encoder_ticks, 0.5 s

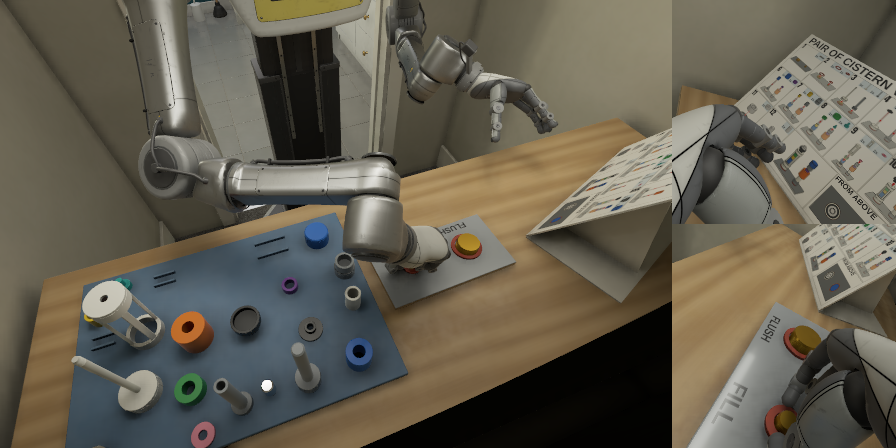R joints 40 18 -47 91 66 -74 -29, 556 40 24, -13 -1 -99, 3 100 -2, 16, tips 16 28 123, 18 72 124, 7 49 68, -11 46 60. L joints -32 18 -20 132 -54 -60 142, 399 362 133, 89 -6 -46, -7 -100 0, 104, tips 9 10 133, 25 -112 135, 6 -113 135, -11 -113 131. Torso joints 785. Base. Camera 845 -191 600, -59 18 -79, 33 94 -3
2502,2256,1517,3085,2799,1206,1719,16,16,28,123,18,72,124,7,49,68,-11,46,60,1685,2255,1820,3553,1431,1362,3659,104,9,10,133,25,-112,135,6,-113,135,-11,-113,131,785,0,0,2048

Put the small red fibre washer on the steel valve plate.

2500,2253,1514,3077,2797,1213,1713,1,17,36,120,19,65,121,7,49,68,-11,46,60,1685,2255,1820,3553,1431,1362,3658,104,9,10,133,25,-112,135,7,-113,135,-11,-113,131,785,0,0,2048
